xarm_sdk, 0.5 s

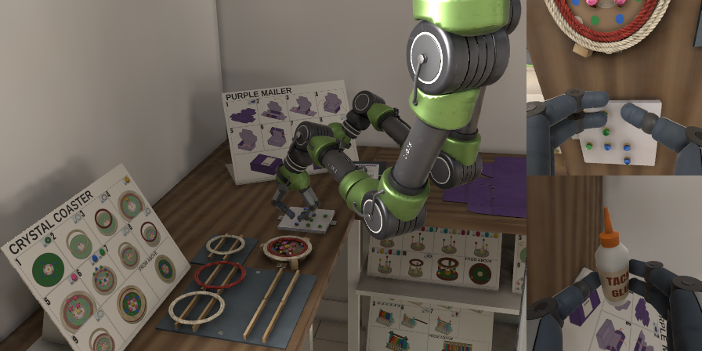R 579 -382 932, 90 38 -21, 18 12 98, 26, tips 0 -22 145, 12 21 146, -12 22 146. L 495 -127 828, -9 1 -100, 99 -6 -9, 12, tips 0 15 129, 12 -14 131, -12 -14 130. Base. Camera -30 1235 1546, 38 -84 -38, -92 -39 -5
right.set_servo_cartesian([579.0, -382.3, 931.7, 102.2, 2.6, 113.2])
right.set_gripper_position(176)
right.move_thumb(0.0, -21.7, 145.4)
right.move_index(11.5, 21.5, 146.3)
right.move_middle(-11.5, 21.6, 146.4)
left.set_servo_cartesian([494.8, -127.2, 827.6, -175.0, -0.3, 86.7])
left.set_gripper_position(79)
left.move_thumb(0.0, 15.0, 129.3)
left.move_index(11.5, -13.9, 130.7)
left.move_middle(-11.5, -13.7, 130.4)
base.move(0.0, 0.0, 0.0)

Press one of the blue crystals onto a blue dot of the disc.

right.set_servo_cartesian([578.8, -382.1, 931.9, 102.2, 2.6, 113.2])
right.set_gripper_position(77)
right.move_thumb(0.0, -13.9, 143.2)
right.move_index(11.5, 16.3, 145.3)
right.move_middle(-11.5, 13.7, 144.4)
left.set_servo_cartesian([510.1, -167.7, 813.7, -175.7, 0.0, 86.7])
left.set_gripper_position(78)
left.move_thumb(0.0, 15.5, 129.7)
left.move_index(11.5, -14.0, 130.6)
left.move_middle(-11.5, -13.2, 130.7)
